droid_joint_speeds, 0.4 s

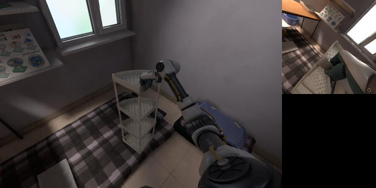R joints 32 40 86 62 -77 -27, 570 -402 980, 13 11 -98, 87 46 17, 0, tips 16 38 123, 21 50 126, 3 48 124, -13 46 121, -27 47 109. Torso joints 371. Base. Head -33 41. Camera 74 -52 1480, 62 -41 -67, -55 -84 1

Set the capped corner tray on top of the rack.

[-0.07, 0.02, 0.05, 0.00, 0.08, 0.02, 1.00, 0.000, 0.000, 0.000, 0.000, 0.000, 0.000, 0.000, 0.000, 0.000, 0.000, 0.000, 0.000, 0.000, 0.000, 0.000, 0.000, 0.000, 0.000, 0.000, 0.00, 0.00]
